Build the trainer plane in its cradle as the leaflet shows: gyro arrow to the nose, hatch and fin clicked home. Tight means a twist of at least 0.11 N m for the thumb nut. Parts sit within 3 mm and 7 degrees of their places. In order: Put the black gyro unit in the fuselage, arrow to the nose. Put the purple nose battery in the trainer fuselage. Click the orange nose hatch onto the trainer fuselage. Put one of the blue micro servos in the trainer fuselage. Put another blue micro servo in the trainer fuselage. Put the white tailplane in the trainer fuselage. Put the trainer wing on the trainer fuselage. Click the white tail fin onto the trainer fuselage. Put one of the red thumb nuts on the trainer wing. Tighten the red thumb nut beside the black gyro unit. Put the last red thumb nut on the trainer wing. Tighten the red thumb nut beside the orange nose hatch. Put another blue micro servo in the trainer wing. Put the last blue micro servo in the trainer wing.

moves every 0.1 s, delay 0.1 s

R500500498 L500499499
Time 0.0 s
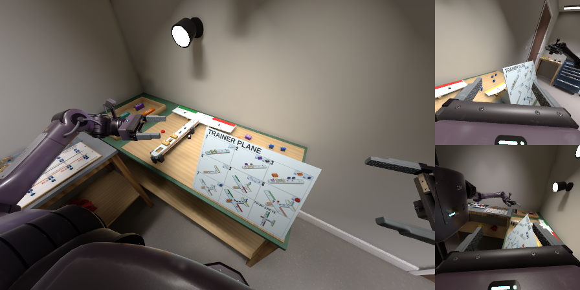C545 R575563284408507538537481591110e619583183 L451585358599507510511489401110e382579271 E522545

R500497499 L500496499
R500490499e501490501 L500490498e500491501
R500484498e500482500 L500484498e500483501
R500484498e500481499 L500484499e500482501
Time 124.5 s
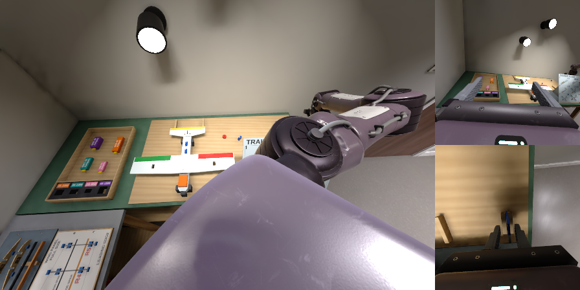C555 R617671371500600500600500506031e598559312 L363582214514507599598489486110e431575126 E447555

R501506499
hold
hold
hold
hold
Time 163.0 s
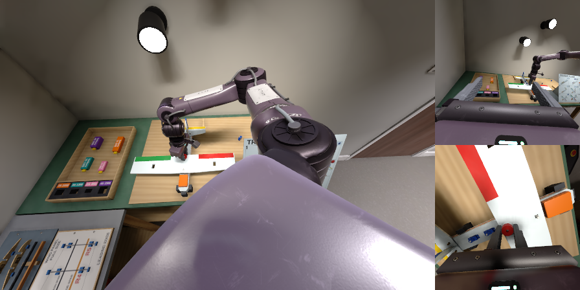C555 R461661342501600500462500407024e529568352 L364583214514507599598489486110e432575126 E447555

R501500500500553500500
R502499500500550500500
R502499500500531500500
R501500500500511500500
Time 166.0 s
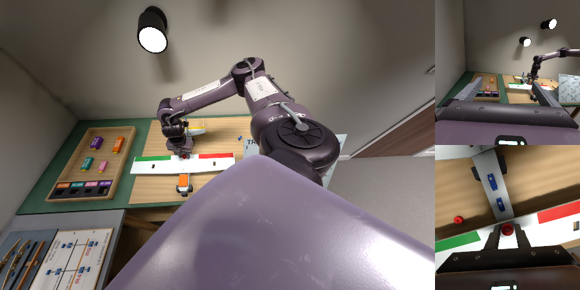C555 R461661342501600500600499504032e527561353 L364582214514507599598489486110e432575126 E447555

R502500500500446501500
R501499500500446501500
R501499500500447500500
R501500500500447500500
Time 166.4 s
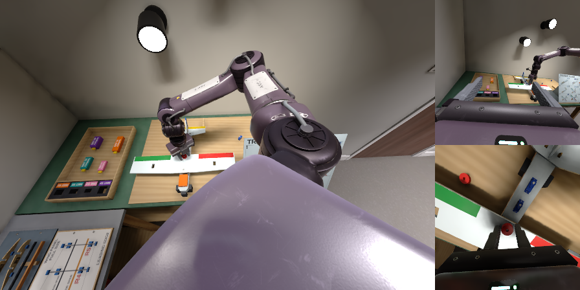C555 R461660342500600500565500576032e525557353 L364582214514507599598489486110e432575126 E447555

R501500501500447500500e494490500
R502500500500446500500 Le497496500
R501499500500446500500
R501499500500447500500
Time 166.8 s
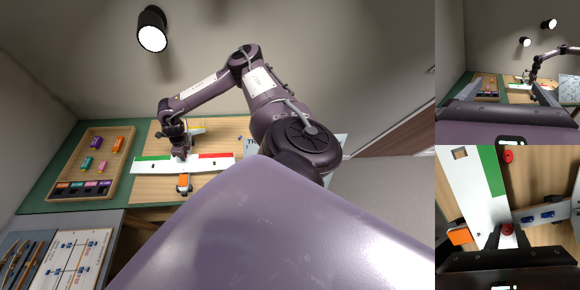C555 R461661342500600500489500599032e523553353 L364582214515507599598489486110e432575125 E447555

R502500500500447500500
R501499500499447501500
R501499500499446500500
R501500500500446500500
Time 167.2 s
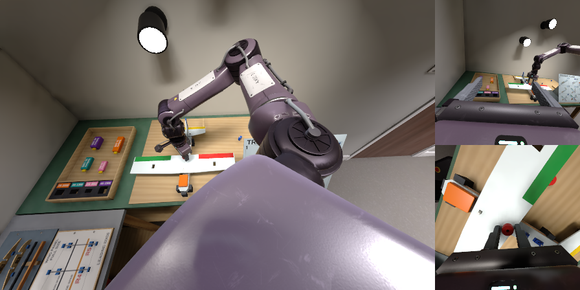C555 R461661342500600500421500561032e521549353 L364583214514507599598489486110e432575126 E447555

R502500500500459500500
R502499500500481500500
R501499500
hold
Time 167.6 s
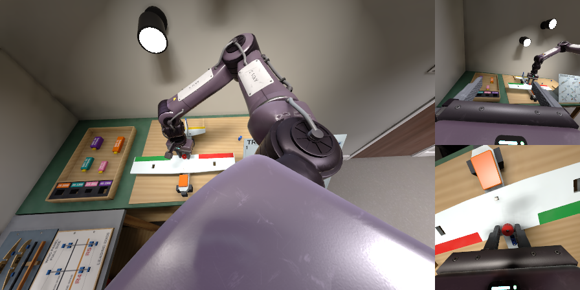C555 R461661342500600500401500517032e520548353 L364583214514507599598489486110e432575126 E447555

R501500500500500500500
hold
hold
R502499500500500501479
R502499500500504501500
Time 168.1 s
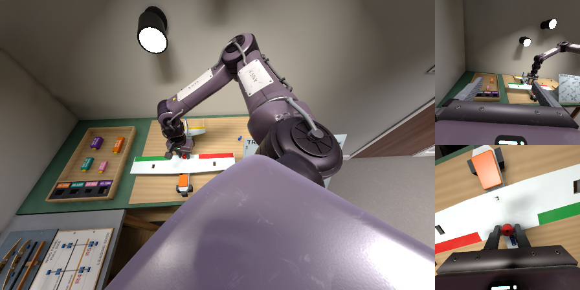C555 R461661342500600500401500517032e520548353 L364583214514507599598489486110e432575126 E447555

R501500501500523500500
R501500501500543500500
R501500500500552500500e502507501
R501500500500553500500
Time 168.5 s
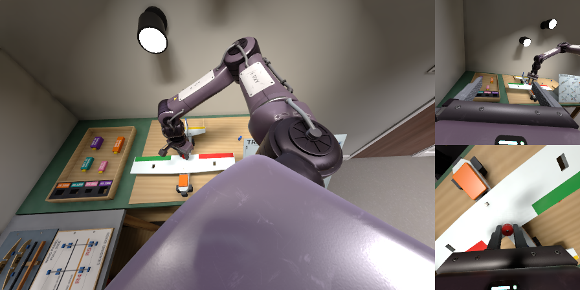C555 R460661342500600500425500566024e522550353 L364583214514507599598489486110e432575126 E447555

R502500500500553500500
R502500500500554501500
R502500500500554500500
R501500500500553500500
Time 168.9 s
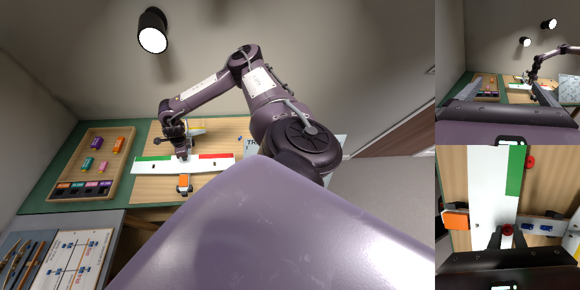C555 R461661342500600500496500600024e524555353 L364583214514507599598489486110e432575125 E447555

R501500500500553500500e502505500
R501500500500554500500
R501500500500554500500
R501500500500554500500
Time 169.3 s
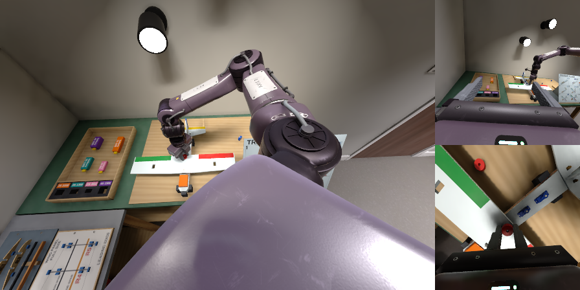C555 R460661342500600500562500578024e525557353 L364583214514507599598489486110e432575126 E447555

R502500500500554500500
R502500500500553500500
R501500500500553500500e498506499
R501500500500554500500
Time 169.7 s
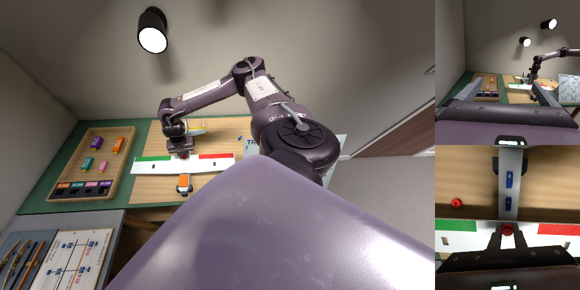C555 R461661342500600500600500508024e527561353 L364583214514507599598489486110e432575125 E447555

R501500500500554500500
R501500500500554500500
R501500500500553500500e499505499
R501500500500553500500
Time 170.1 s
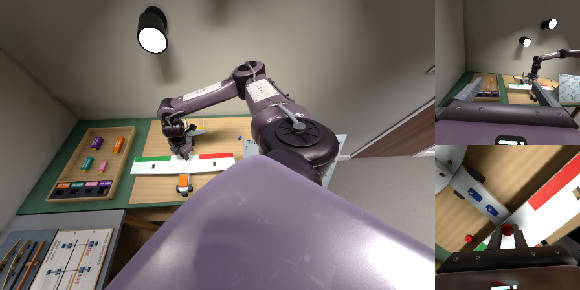C555 R460661342500600500567500426024e528564353 L364583214514507599598489486110e432575126 E447555

R501500500500554500500
R501500500500554500500
R501500500500554500500
R501500500500554500500e499505499
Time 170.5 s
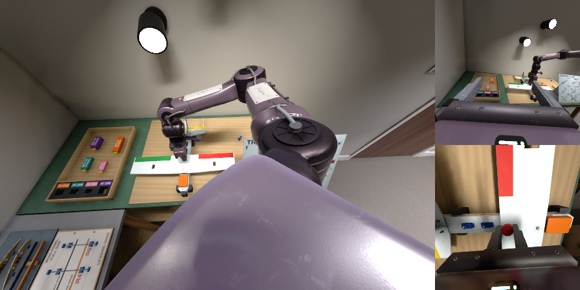C555 R461661342501600500491500400024e529568352 L364583214514507599598489486110e432575126 E447555

R501500501500553501500
R501500501500553501500
R501500501500554500500
R501500500500550500500e499504499
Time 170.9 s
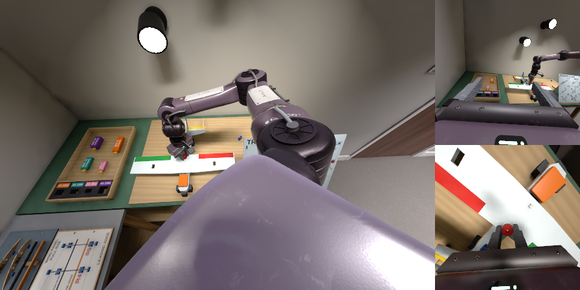C555 R460661342500600500421500438024e530570351 L364583214514507599598489486110e432575126 E447555

R501500500500531500500
hold
hold
hold
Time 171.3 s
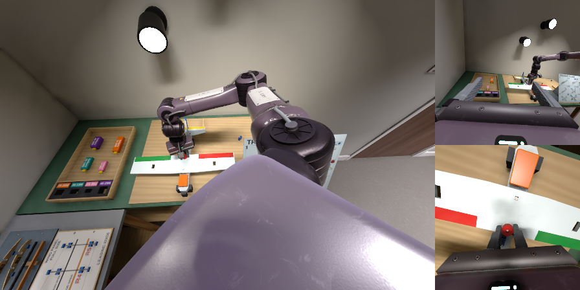C555 R460661342500600500408500462024e530570351 L364583214514507599598489486110e432575126 E447555

R501500500500500500510
R501500500500500500508
hold
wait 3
R502499500500488501500
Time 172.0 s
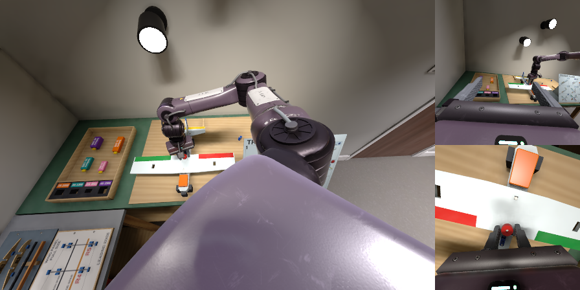C555 R460661342500600500408500462032e530570351 L364583214514507599598489486110e432575126 E447555

R502499500500466501500
R502500500500452500500
R501500501500447500500e493494501
R500499501500446500500
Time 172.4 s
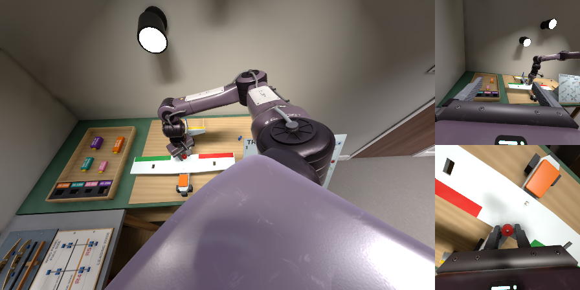C555 R461661342500600500440500420032e529568352 L364582214514507599598489486110e432575126 E447555

R501499500500446500500
R502500499500447500500
R502500500500447500500e494493501
R501499500500446500500
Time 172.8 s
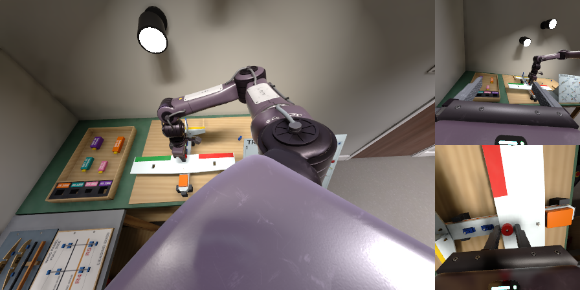C555 R461661342500600500518500402032e529566352 L364583214514507599598489486110e432575126 E447555

R501499500500446500500
R501500500500447500500
R501500500500447500500e495492501
R502499500500446500500
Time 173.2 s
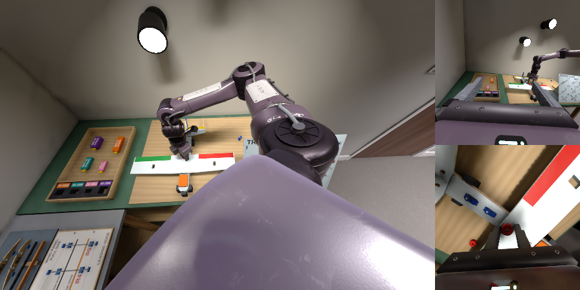C555 R460661342501600500584500445032e527563353 L364583214514507599598489486110e432575126 E447555

R501499501500446500500
R501500500500447500500
R501500500499447500500
R502499500499446500500e496490501
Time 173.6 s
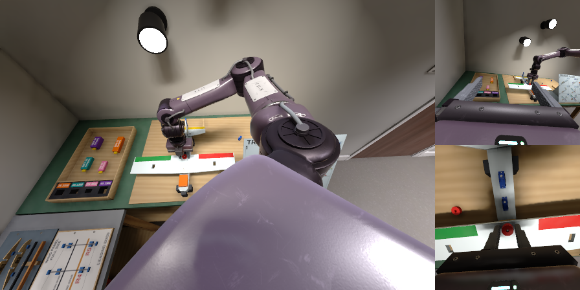C555 R460661342501600500599499514032e526561353 L364583214514507599598489486110e432575126 E447555

R501499500500446501500
R501499500500447501500
R502499500500447500500
R502500501500446500500
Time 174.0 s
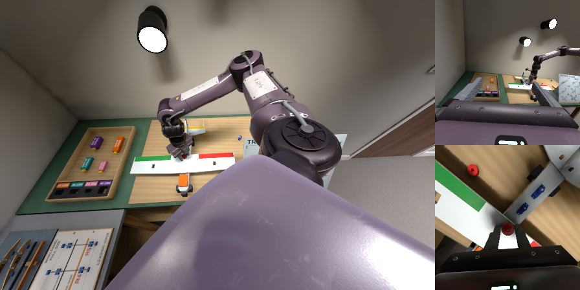C555 R461661342500600500549500587032e525556353 L364582214514507599598489486110e432575126 E447555

R501500501500446500500e494490500
R501500500500447500500 Le498498501
R501499500500447500500
R501499500500447500500
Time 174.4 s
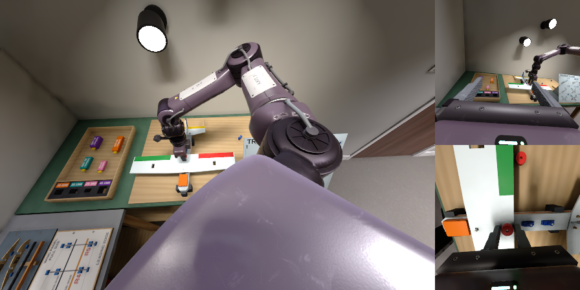C555 R461661342500600500470500595032e522552353 L364582214514507599598489486110e432575126 E447555

R502500500500446500500
R501499500500446500500
R501500500499447500500
R502500500499459500500
